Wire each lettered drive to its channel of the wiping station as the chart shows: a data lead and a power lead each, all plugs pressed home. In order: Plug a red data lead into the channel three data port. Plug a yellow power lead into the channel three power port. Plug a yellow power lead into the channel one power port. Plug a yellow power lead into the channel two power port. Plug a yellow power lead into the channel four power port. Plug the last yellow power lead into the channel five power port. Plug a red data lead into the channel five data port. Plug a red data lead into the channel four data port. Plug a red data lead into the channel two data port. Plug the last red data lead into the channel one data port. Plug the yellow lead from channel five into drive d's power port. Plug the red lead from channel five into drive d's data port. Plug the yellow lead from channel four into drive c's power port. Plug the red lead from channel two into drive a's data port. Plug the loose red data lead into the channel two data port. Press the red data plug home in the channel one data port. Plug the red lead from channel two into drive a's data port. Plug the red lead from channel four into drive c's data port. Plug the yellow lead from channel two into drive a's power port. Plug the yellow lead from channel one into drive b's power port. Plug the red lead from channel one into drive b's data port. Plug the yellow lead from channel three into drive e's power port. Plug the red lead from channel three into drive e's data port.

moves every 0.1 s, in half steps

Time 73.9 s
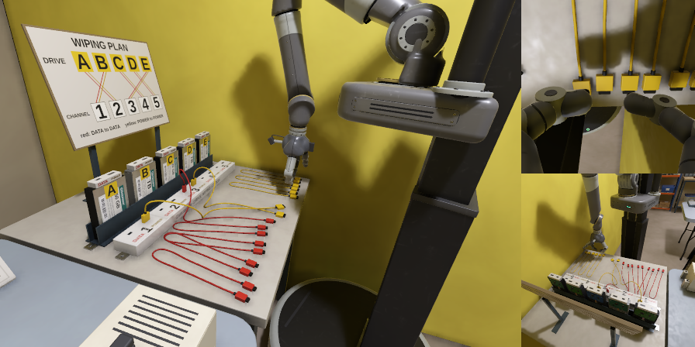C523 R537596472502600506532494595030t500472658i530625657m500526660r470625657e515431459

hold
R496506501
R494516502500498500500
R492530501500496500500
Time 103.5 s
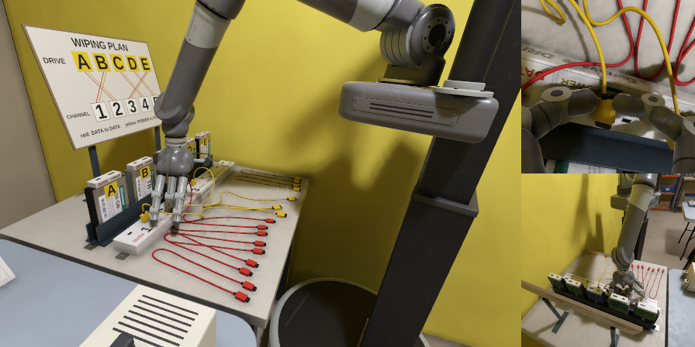C523 R445600420500600494499494400014t500477659i530610669m500515657r470609669e497450401

Rt500493499i500514489m500514503r500518486
Rt500495499i500509493m500508501r500516486
Rt500498499m500503500r500512489
Rr500505495
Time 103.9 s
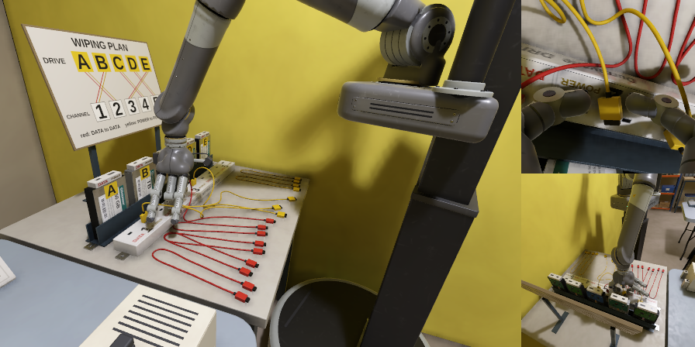C523 R445600420500600494499494400033t500471657i530625657m500527660r470628654e497450401

R501496502m500499500r500498502
R501488502r500495505
R502488499i500502498
hold
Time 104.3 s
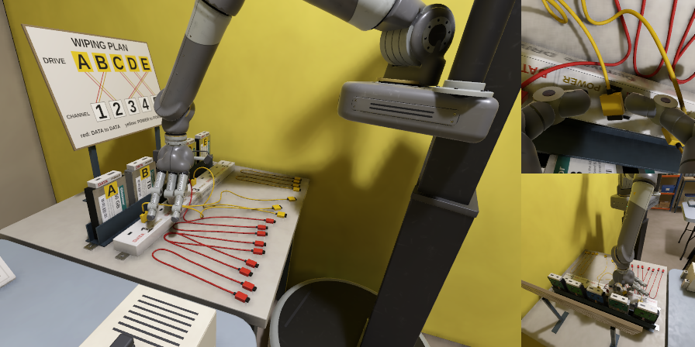C523 R445598420500600494499494400033t500471657i530623659m500526660r470625656e498448401

R500500500
hold
hold
hold
